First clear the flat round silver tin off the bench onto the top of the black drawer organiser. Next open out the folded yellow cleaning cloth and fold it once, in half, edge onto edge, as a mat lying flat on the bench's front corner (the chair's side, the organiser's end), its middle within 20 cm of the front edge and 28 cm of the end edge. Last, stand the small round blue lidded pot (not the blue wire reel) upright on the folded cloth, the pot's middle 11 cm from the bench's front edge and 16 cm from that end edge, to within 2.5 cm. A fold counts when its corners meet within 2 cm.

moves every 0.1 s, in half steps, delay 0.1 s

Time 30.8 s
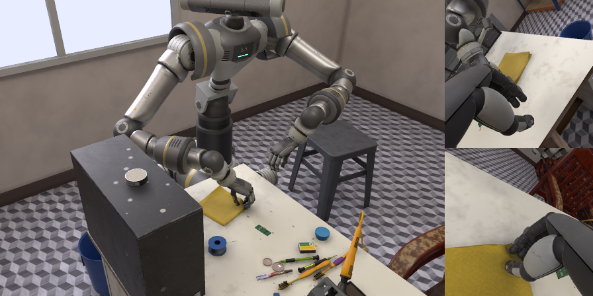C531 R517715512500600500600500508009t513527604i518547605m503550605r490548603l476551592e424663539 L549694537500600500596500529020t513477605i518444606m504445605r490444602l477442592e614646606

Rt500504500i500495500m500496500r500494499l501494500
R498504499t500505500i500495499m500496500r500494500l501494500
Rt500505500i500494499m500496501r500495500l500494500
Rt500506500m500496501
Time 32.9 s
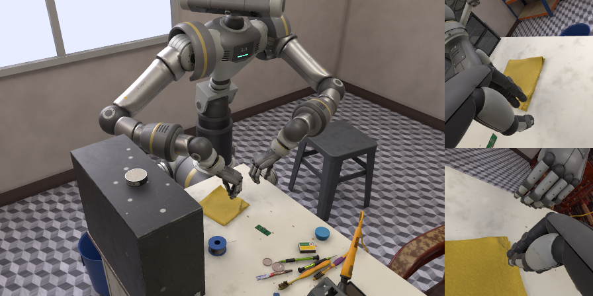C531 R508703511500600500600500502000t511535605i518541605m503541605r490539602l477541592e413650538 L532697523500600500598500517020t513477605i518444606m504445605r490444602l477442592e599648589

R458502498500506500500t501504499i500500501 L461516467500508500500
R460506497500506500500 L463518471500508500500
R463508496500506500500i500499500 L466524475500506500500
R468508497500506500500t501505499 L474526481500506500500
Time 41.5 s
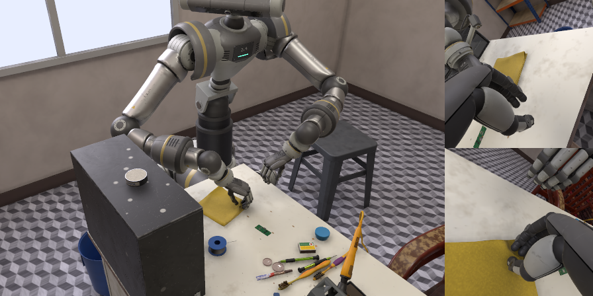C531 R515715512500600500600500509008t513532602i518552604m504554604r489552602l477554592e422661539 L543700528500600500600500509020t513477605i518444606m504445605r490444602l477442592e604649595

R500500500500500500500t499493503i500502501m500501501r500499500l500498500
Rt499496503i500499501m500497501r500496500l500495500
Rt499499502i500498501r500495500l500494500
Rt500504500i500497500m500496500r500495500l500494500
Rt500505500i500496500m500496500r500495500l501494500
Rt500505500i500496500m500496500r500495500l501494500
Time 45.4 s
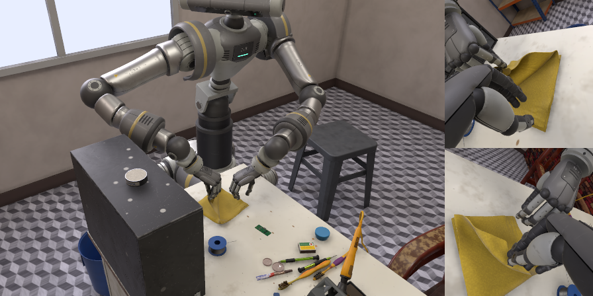C531 R492703510500600500600500495000t512535606i518541605m503543607r489539602l476540591e404628538 L517707514500600500600500509020t513477605i518444606m504445605r490445602l477442592e580651579

L490536495
L498530499
L500524500
hold
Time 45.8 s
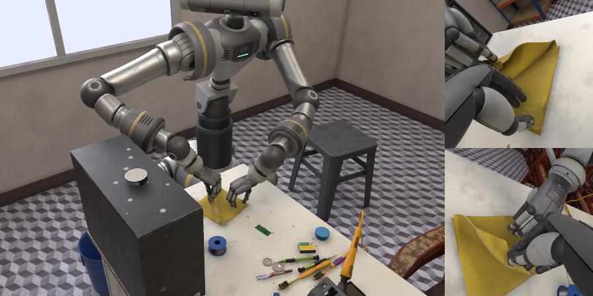C531 R492703510500600500600500495000t512535606i518541605m503543607r489539602l476540591e404629538 L515714513500600500600500509020t513477605i518444606m504445605r490444602l477442592e575654578

L500504500
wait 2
L500504500
L500506500
L500508500
R500500500 L500510500
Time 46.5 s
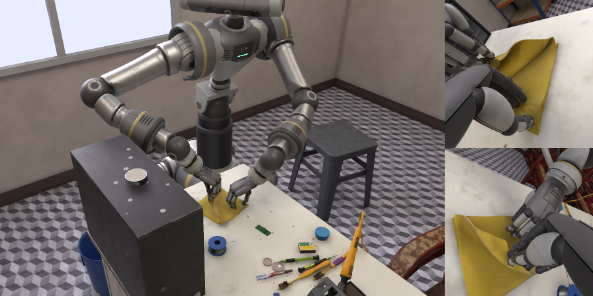C531 R492703510500600500600500495000t512535606i518541605m503543607r489539602l476540591e404629538 L515715513500600500600500509020t513477605i518444606m504445605r490445602l477442592e574655579

Lt500499500m500499500
hold
Li500500499
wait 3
Lt500497500i500500501m500501500r500502500l500502500
L502508501t500495500i500503501m500505500r500505500l500505500
Lr500505500l500505500
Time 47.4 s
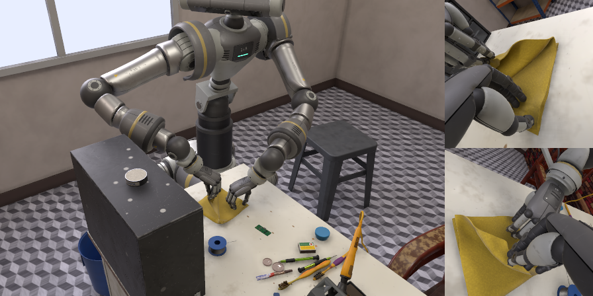C531 R492703511500600500600500495000t512535606i518541605m503543607r489539602l476540591e404628538 L515715513500600500600500509019t513477605i518445605m504445605r490446602l477443592e574655578

Lt500495500i500506500m500505500r500505500l500505500
Lt500495500i500506500m500505500r500505500l500505500
Lt500495500i500507500m500505500r500505500l500505500
L501508502t500494500i500507500m500505500r500505500l500505500
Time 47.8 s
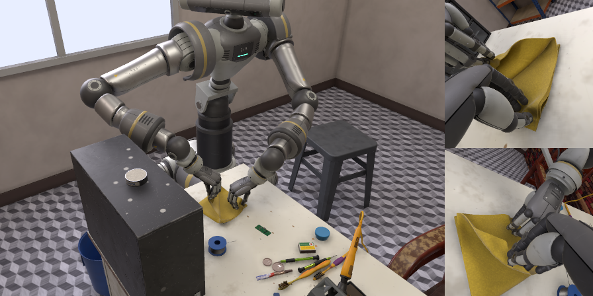C531 R492703511500600500600500495000t512535606i518541605m503543607r489539602l476540591e404628538 L515715513500600500600500509007t512472605i518452606m504452606r490453602l477451592e574655578

Lt500494500i500507499m500506500r500505500l500505500
Lt500493500i500508498m500506500r500505500l500505500
Lt501492499m500506499r500506500l500506500
Lt501494498i500502499m500502499
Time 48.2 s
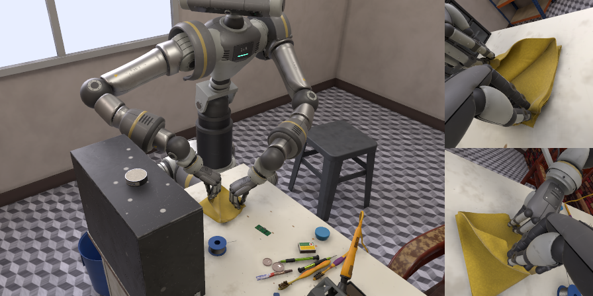C531 R492703511500600500600500495000t512535606i518541605m503543607r489539602l476540591e404628538 L515715513500600500600500509000t512468606i518459605m503459606r489459603l476457592e574655579

Lt501489496i499504498m500503498
Lt501489496i499504498
hold
Lt502489497
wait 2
L499490502t502490497
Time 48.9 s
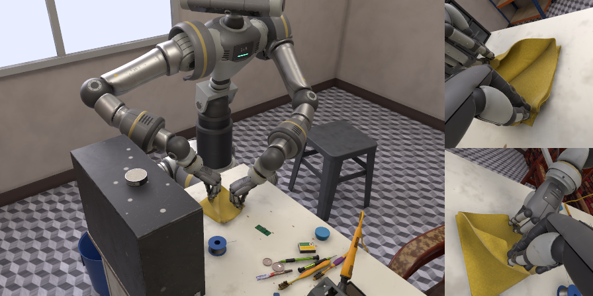C531 R492703511500600500600500495000t512535606i518541605m503543607r489539602l476540591e404628538 L515715513500600500600500509000t511467605i517462604m503459605r489462602l477460592e574655579

L497470505t502491497i500502499
L495454506t502492498i500501500
L495450506m500502499
L495452506t502493498
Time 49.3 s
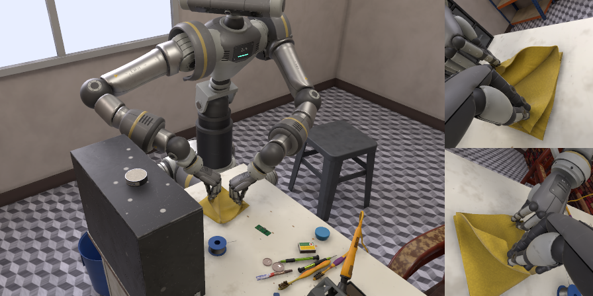C531 R492703510500600500600500495000t512535606i518541605m503543607r489539602l476540591e404628538 L514709514500600500600500509000t511467605i517461604m503459605r490462602l477460592e577653579

L495458506
L497474503
hold
hold
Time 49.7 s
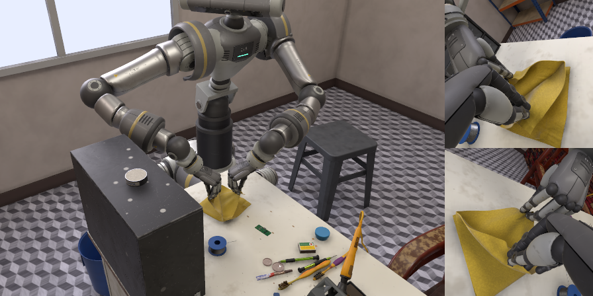C531 R492703510500600500600500495000t512535606i518541605m503543607r489539602l476540591e404628538 L514701515500600500600500509000t511466605i517460605m503459605r490462602l477460592e580650578

hold
hold
R499488502502502501500t501511497i500496499 L500486508502492499500t502492498i500503499m501503499
R497474503505502503500t501513496i499495498 L502470514504482499500t502491497i500504498e531486508
R497462505506502505500m500495498 L505454517504472499500t502490497e543478511
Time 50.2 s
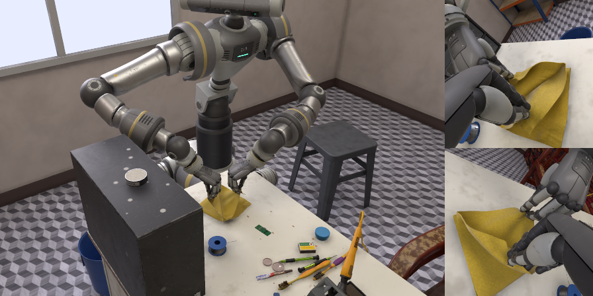C531 R492702511499600501600501494000t512535606i518541605m503543607r489539602l476540591e404627538 L513700515500600501599500511000t511466605i518460605m503459606r490462602l477460592e581650578

R496454507506502505500 L502448522504466501500e543478512
R494448508508502506500t502513496 L501444525504464501500
R492446509508502506500 L504444528504464501500
R492446509508502506500 L505446530506464500500t502495499i499501500m500500499r500496500l500497500
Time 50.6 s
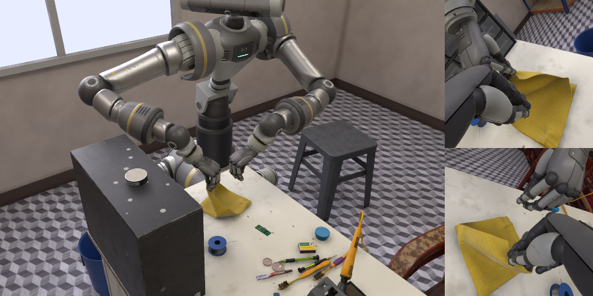C531 R491691512495600506600505493000t511536606i517541605m502543607r489539602l476540591e401628542 L514687521500600504593499537000t511464605i518459605m503459606r490462602l477460592e592644582

R491448511508502506500 L505446532506464500500l500496500
R491446511508502506500 L503446532506464500500t501496498
R489446512508502506500 L504448534504464501500t501498499i500502499
R489448514508502506500 L505452538506464500500
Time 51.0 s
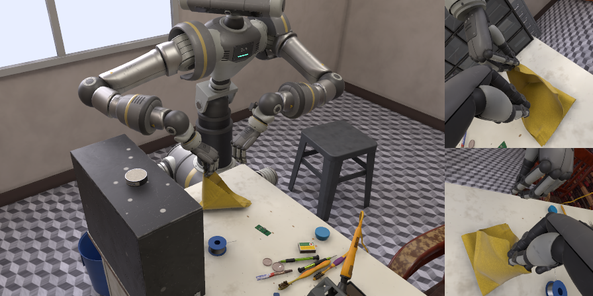C531 R488680515491599512599510492000t511536606i517541605m502543607r489539602l476540591e400630545 L515676528498600507580497560000t511464605i518458606m503458605r490458602l477456592e598639584

R490448515508504506500 L505452540506464500500t501496499
R488448516507504508500 L506454542506464500500
R486450517509502508500 L504454543504464501500t502496499
R486450517508502506500 L505458544506464500500e513474502
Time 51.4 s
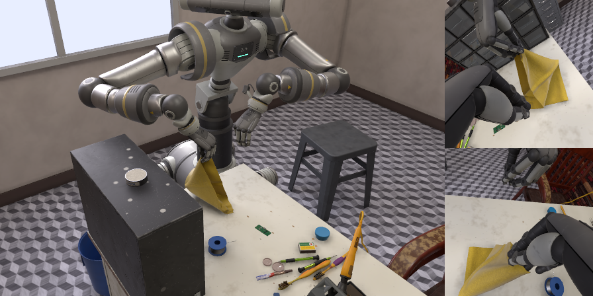C531 R486668518487598517598515490000t511536606i517541605m502543607r489539602l476540591e399631546 L516665536496599510562495579000t511465605i518460605m503458605r489458602l477456592e602636586

R484450517508502506500 L505460546506464500500t501497499i500499500
R483452520508502506500 L506460548506464498500
R483454522508502506500 L506462550506464498500
R485460521506502507500 L506464548506466500500t501496499
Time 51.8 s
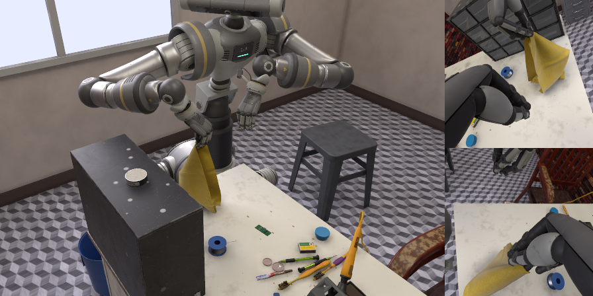C531 R482658522483596523597520489000t511536606i517541605m502543607r489539602l476540591e399631546 L518657547493599512538491592000t511466605i518460605m503458605r489458602l477456592e604630586

R486466517506502505500 L507468544504468501500
R487472514506502505500 L504474536504474501500
R491478511 L503480526504482499500
R495488506502500501500 L502490514502490499500
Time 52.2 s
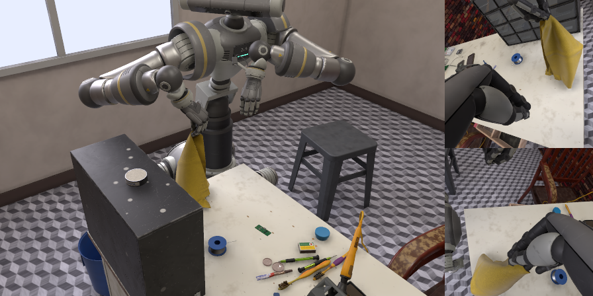C531 R479651526480594527597523489000t511536606i517541605m502543607r489539602l476540591e399632546 L519651555490599513519489597000t511466605i518460605m503458605r489458602l477456592e604628585

hold
hold
Lt501497499
hold
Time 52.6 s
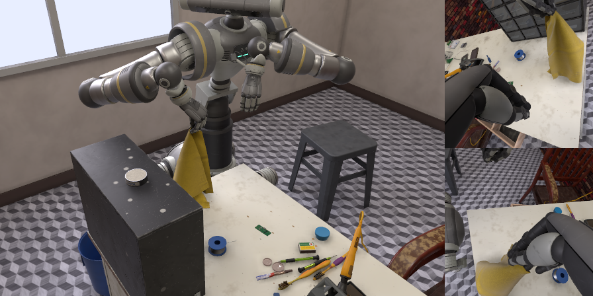C531 R479650527480594528596524489000t511536606i517541605m502543607r489539602l476540591e399632546 L519649557490599514515488598000t511466605i518460605m503458605r489458602l477456592e603627584

hold
Lt501496499
hold
hold
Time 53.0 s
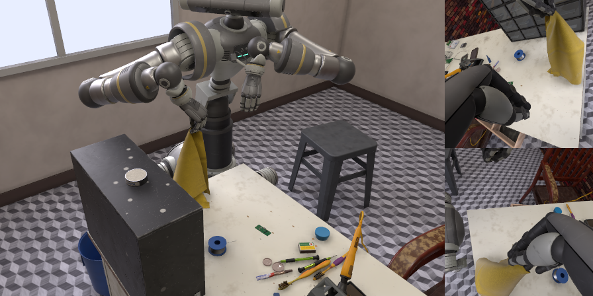C531 R479650527480594528596524489000t511536606i517541605m502543607r489539602l476540591e399632546 L519649557490599514515488598000t511466605i518460605m503458605r489458602l477456592e603627584

hold
hold
Lt501497499
hold
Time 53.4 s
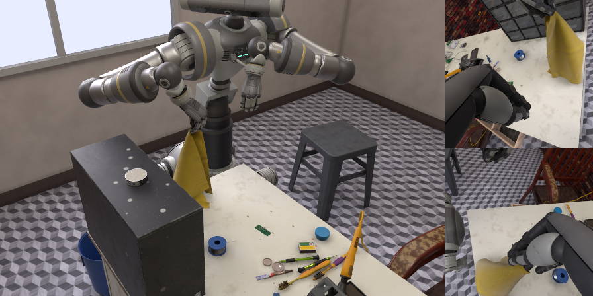C531 R479650527480594528596524489000t511536606i517541605m502543607r489539602l476540591e399632546 L519649557490599514515488598000t511466605i518460605m503458605r489458602l477456592e603627584

hold
hold
Lt501496498i501498500
hold
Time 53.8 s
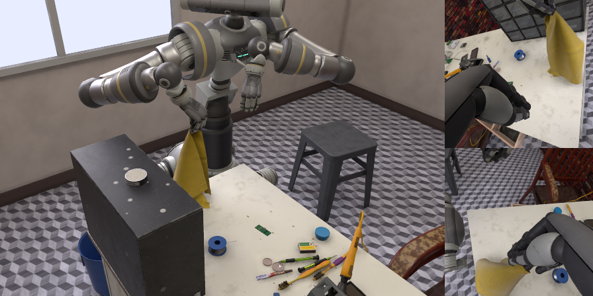C531 R479650527480594528596524489000t511536606i517541605m502543607r489539602l476540591e399632546 L519649557490599514515488598000t511466605i518460605m503458605r489458602l477456592e603627584

hold
Lt501495499i500499500
hold
L498508492502500506500t501497499i501497501m500499500r500498500l500498500
L495526476503500518500t501507500i501488502m500491501r500491500l498491501
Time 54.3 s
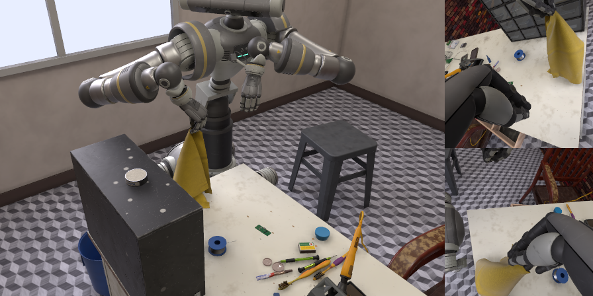C531 R479650527480594528596524489000t511536606i517541605m502543607r489539602l476540591e399632546 L519650556489598514515488598000t511466604i518460605m503458605r490458602l477456592e603627584

L495542462502502529500t500518500i501480502m500484501r500481501l499483500
L497550453502502535500t500520500i500478501m500482500r500485500l499483500
L494554450502502537500t500514500i499483499m500486499r500490499l501488499
L492554450503500539500i499493498r500494499l501493499
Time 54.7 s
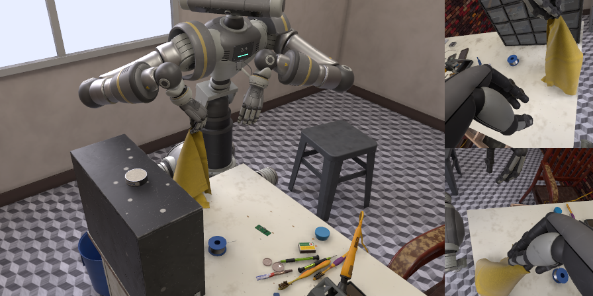C531 R479650527480594528596524489000t511536606i517541605m502543607r489539602l476540591e399632546 L517657549472595516518489598023t511480605i519443607m503444606r489442603l475441592e606638591

L494554450503500539500t501502500m500497500
Re498492501 L494556450503502539500r500497500
L492556450504502536500
L490558451504500536500t501499500
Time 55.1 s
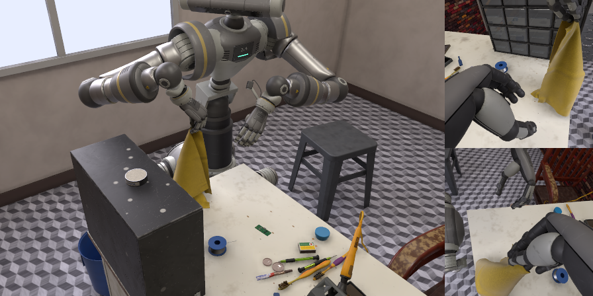C531 R479650527480594528596524489000t511536606i517541605m502543607r489539602l476540591e399631546 L514670537444580520523492597037t512486604i518436605m503436605r489436602l477434591e603656600

L487560454503500539500
L484562459503500539500
L481562464502500537500
L478564467502502537500
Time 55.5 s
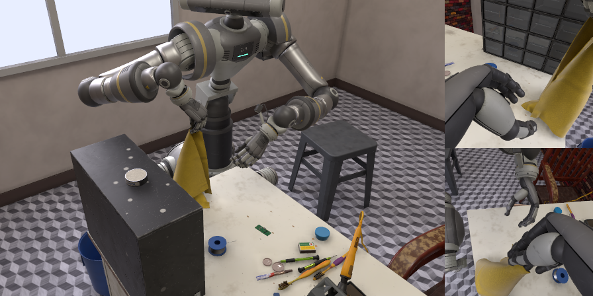C531 R479650527480594528596524489000t511536606i517541605m502543607r489539602l476540591e399631546 L511681529426564522525495597036t513485604i518436605m503436605r489436602l477434591e598664603

L475564472503502532500
L471564477503500524500
L470560484500500515500e449530496
L472552489
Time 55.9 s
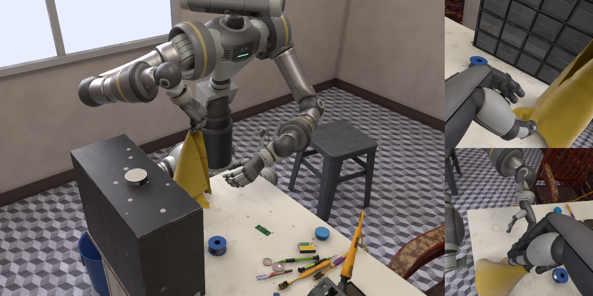C531 R479650527480594528596524489000t511536606i517541605m502543607r489539602l476540591e399631546 L506694523414544524526499597036t513485604i518436605m503436605r489436602l477434591e585675604

L479536493
L489516497
hold
hold
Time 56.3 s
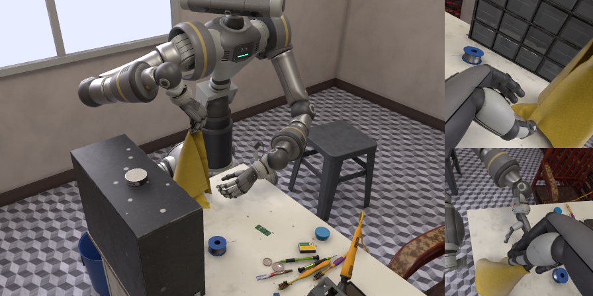C531 R479650527480594528596524489000t511536606i517541605m502543607r489539602l476540591e399631546 L501701521412542524526500596036t513485604i518436605m503436605r489436602l477434591e579677603

L485508504
L469516507
L457520510
L459518510
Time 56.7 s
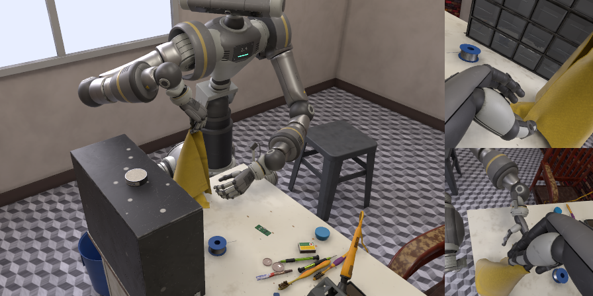C531 R479650527480594528596524489000t511536606i517541605m502543607r489539602l476540591e399631546 L497704522413542524526500596036t513485604i518436605m503436605r489436602l477434591e576679603

L463518509
L471516506
L484508503
L496502501
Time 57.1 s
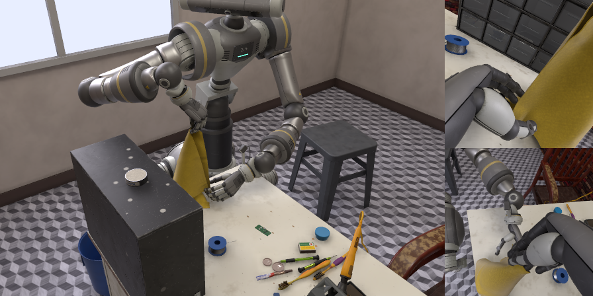C531 R479650527480594528596524489000t511536606i517541605m502543607r489539602l476540591e399631546 L490707524413542524526500596036t513485604i518436605m503436605r489436602l477434591e572680603

hold
hold
Lt500497500i499504500m500504500r500503500l500505500
L500500500t500495500i499505500m500505500r500505500l500506500
Li500505500m500505500r500505500l500506500
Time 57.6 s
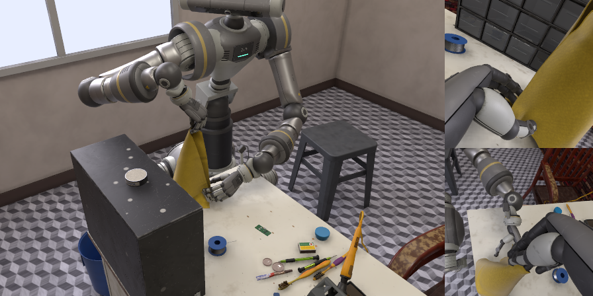C531 R479650527480594528596524489000t511536606i517541605m502543607r489539602l476540591e399631546 L489707524413542524526500596031t513483604i517439605m503439605r489439602l477438591e572680603

Lt500496500i500505500m500505500r500505500l500506500
Lt500496500i500505500m500505500r500505500l500506500
Lt500496500i500506500m500505500r500505500l500505500
Lt500496500i500506500m500505500r500505500l500505500
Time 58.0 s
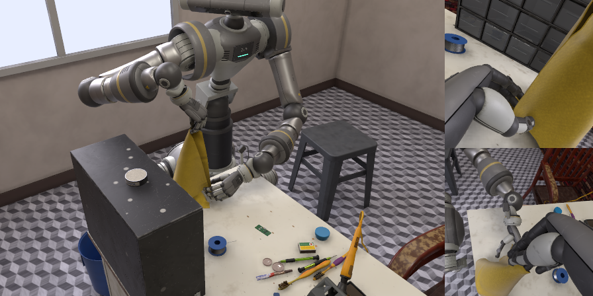C531 R479650527480594528596524489000t511536606i517541605m502543607r489539602l476540591e399631546 L489707524413542524526500596020t513478604i518445606m503446605r489445602l477445591e572680603

Lt500496500i500506500m500505500r500505500l500505500
Lt500496500i500506500m500505500r500505500l500505500
Lt500496500i500506500m500505500r500505500l500505500
Lt500495500i500506500m500505500r500505500l500505500
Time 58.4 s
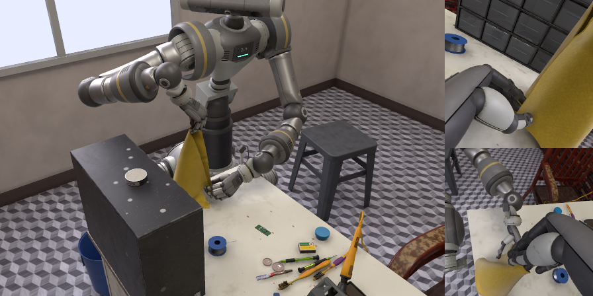C531 R479650527480594528596524489000t511536606i517541605m502543607r489539602l476540591e399631546 L489707524413542524526500596010t513474604i518452606m503451605r489450602l477450592e572680603

Lt500495500i500506499m500505500r500505500l500505500
Lt499495500i500507499m500506500r500505500l500505500
Lt499495500m500506500r500505500l500505500
Lt500494500i500504499m500506500r500505500l501505500
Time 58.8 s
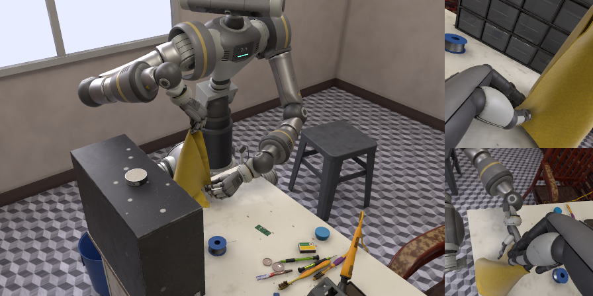C531 R479650527480594528596524489000t511536606i517541605m502543607r489539602l476540591e399631546 L489707524413542524526500596000t512469605i518458605m503459606r489457602l476457592e572680603

Lt500493500i500504499r500505500
Lt500491499
Lt501491497m500503498
Lt501486496i499508497m501504497
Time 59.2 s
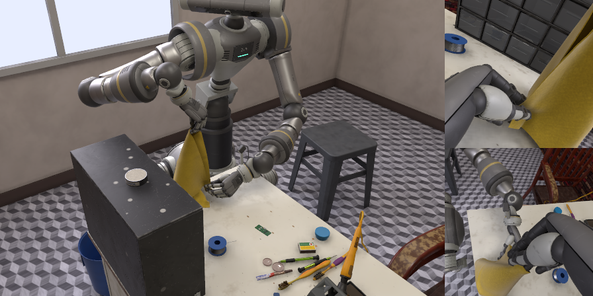C531 R479650527480594528596524489000t511536606i517541605m502543607r489539602l476540591e399631546 L489707524413542524526500596000t512467606i519458606m503460606r489462602l477461592e572680603

hold
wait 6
L514492504501492502500
L528484509502484506500
L537480514500478508500
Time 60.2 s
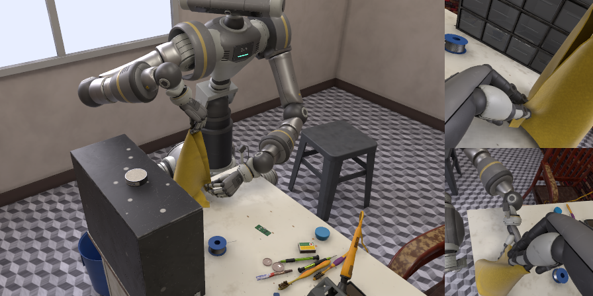C531 R479650527480594528596524489000t511536606i517541605m502543607r489539602l476540591e399631546 L490706524412542522524500597000t513467606i520458606m504460606r489462602l477461592e573681605

L541478519500474508500
L543476525500472508500
L541474528501474510500e538506558
L537476527499476511500e525508557
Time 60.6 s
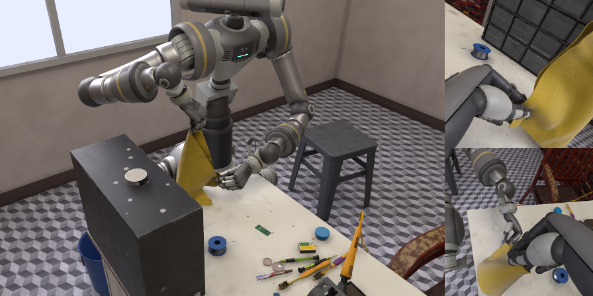C531 R479650527480594528596524489000t511536606i517541605m502543607r489539602l476540591e399631546 L500701528407536503504500600000t513467606i520458606m504460606r489462602l477461592e583683618

L531480522500480508500
L518490513501488504500
L506496505
hold
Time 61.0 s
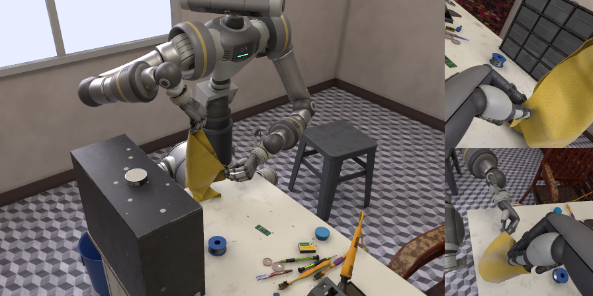C531 R479650527480594528596524489000t511536606i517541605m502543607r489539602l476540591e399631546 L505697532405531492492500600000t513467606i520458606m504460606r489462602l477461592e585684626

L500500500
hold
hold
hold
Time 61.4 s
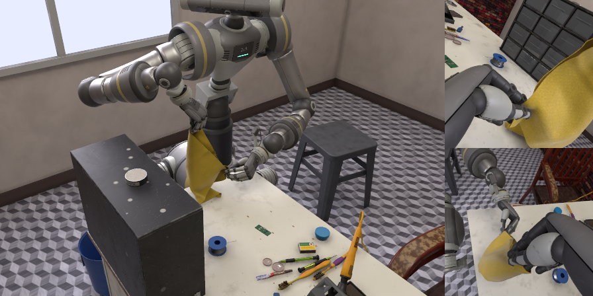C531 R479650527480594528596524489000t511536606i517541605m502543607r489539602l476540591e399631546 L505697532405531492492500600000t513467606i520458606m504460606r489462602l477461592e585684626

hold
hold
Li499501500m500499500
Li500498500m500498500
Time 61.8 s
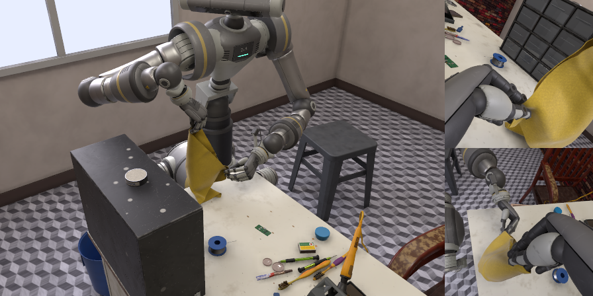C531 R479650527480594528596524489000t511536606i517541605m502543607r489539602l476540591e399631546 L505697532405532492492500600000t513467606i520458606m504460606r489462602l477461592e585684626

hold
Li500498500m500499500
hold
hold
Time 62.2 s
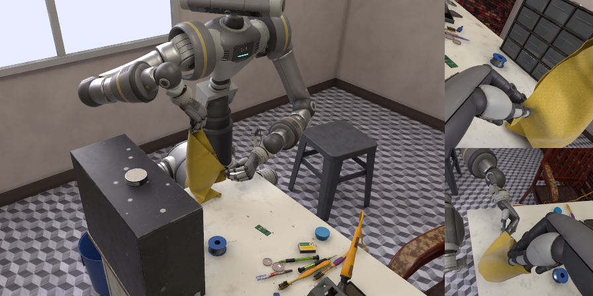C531 R479650527480594528596524489000t511536606i517541605m502543607r489539602l476540591e399631546 L505697532405532492492500600000t512465606i520455606m503457607r489462602l477461592e585684626

Li500498500m500501499
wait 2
Li500498501m500502499
hold
Li500498500
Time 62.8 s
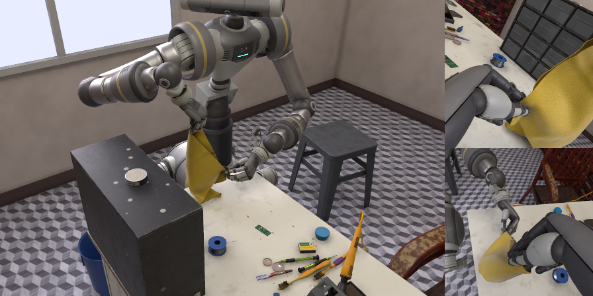C531 R479650527480594528596524489000t511536606i517541605m502543607r489539602l476540591e399631546 L505697532405532492492500600000t512462605i520452607m503455607r489462602l477461592e585684626

Li499498500
hold
Li499498500
Li499498500
hold
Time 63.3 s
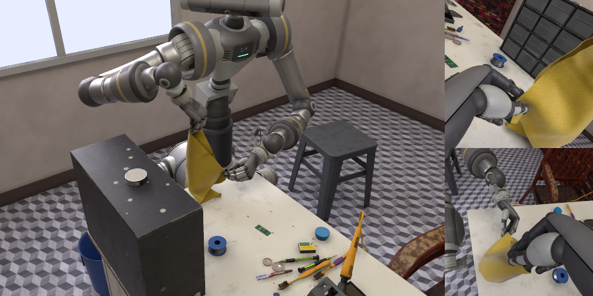C531 R479650527480594528596524489000t511536606i517541605m502543607r489539602l476540591e399631546 L505697532405532492492500600000t513459604i519448607m503455607r489462602l477461592e585684626

Li499498500
hold
Li499498500
hold
Li499498500
hold
Li500498500
hold
Li500498500
hold
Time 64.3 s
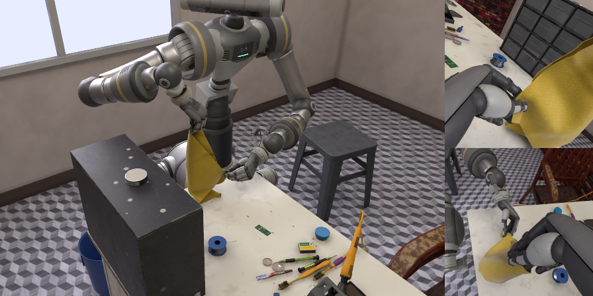C531 R479650527480594528596524489000t511536606i517541605m502543607r489539602l476540591e399631546 L505697532405532492492500600000t514457603i517442608m503455607r489462602l477461592e585684626

hold
Li500498500
hold
hold
